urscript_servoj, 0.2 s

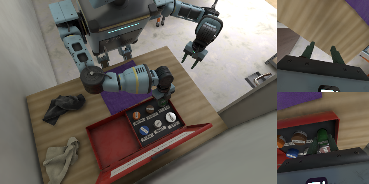R joints 115 3 -93 80 -105 82 -106, 549 60 906, 26 3 -96, -9 100 1, 33. L joints 89 63 -47 124 91 -104 -8, 421 290 979, 5 -13 -99, -91 -42 1, 55. Torso joints 403. Base. Camera 770 -243 1690, -38 24 -89, 44 90 5
servoj([2.0146, 0.0530, -1.6202, 1.3995, -1.8413, 1.4274, -1.8530]) # right
rq_move(179) # right
servoj([1.5546, 1.0946, -0.8207, 2.1634, 1.5846, -1.8093, -0.1402]) # left
rq_move(128) # left
set_torso([0.403])
set_base([0.000, 0.000, 0.0000])

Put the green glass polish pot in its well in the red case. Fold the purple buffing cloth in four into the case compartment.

servoj([2.0061, 0.0531, -1.6257, 1.3976, -1.8487, 1.4191, -1.8524]) # right
rq_move(254) # right
